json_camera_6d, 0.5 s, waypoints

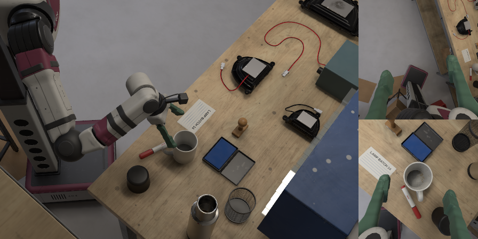R -12 26 1306, 44 53 72, -19 84 -50, 100. L -261 -683 1304, 39 40 83, 69 46 -55, 100. Camera 1301, 5 -51 -86
{"right": {"position": [-0.012, 0.026, 1.306], "rotation": [0.877, -0.080, -0.474, -0.194, 0.843, -0.501], "gripper": 0.100}, "left": {"position": [-0.261, -0.683, 1.304], "rotation": [0.608, -0.787, 0.099, 0.692, 0.465, -0.553], "gripper": 0.100}}

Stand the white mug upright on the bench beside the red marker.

{"done": true}
